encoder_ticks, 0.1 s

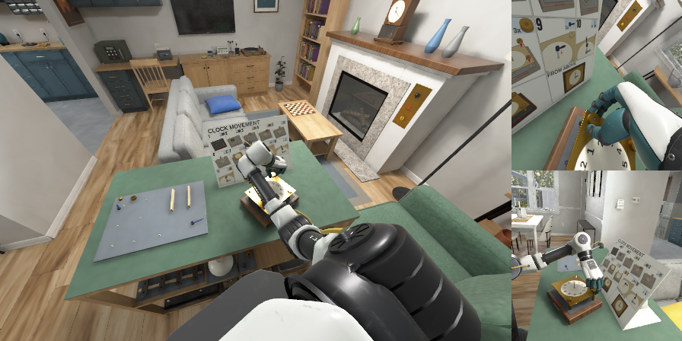R joints 21 16 85 -22 -101 78, 463 -442 97, 1 1 -100, 3 -100 -1, 17, tips 14 28 124, 24 60 126, 6 60 125, -10 42 57, -22 42 52. Torso joints 444. Base. Head -35 46. Camera 58 -51 698, 57 -40 -72, -58 -81 0
2292,2230,3012,1802,904,2934,17,14,28,124,24,60,126,6,60,125,-10,42,57,-22,42,52,444,0,0,2048,1645,2570

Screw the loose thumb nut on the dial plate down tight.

2404,2202,2840,1756,781,3177,2,17,40,121,22,51,123,6,54,122,-10,42,57,-21,41,52,444,0,0,2048,1645,2570
